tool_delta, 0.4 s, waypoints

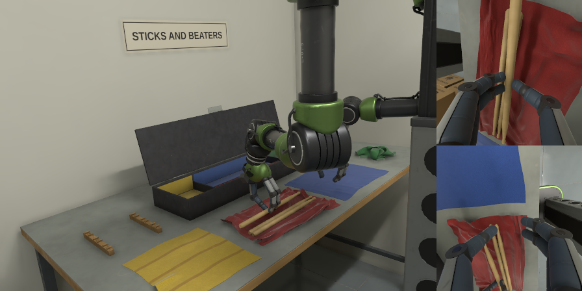R 344 403 1115, 0 100 0, 66 0 -75, 39, tips 0 -29 145, 12 28 147, -12 28 147. L 120 450 999, 24 94 -25, -70 34 63, 9, tips 0 12 145, 12 -14 147, -12 -13 147. Base. Camera 1295, -2 24 97, 100 8 0

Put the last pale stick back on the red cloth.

R500500500500500500501t500500500i500500500m500500501 L468505511510501507491t500485493i500513495m500513495 B500500500
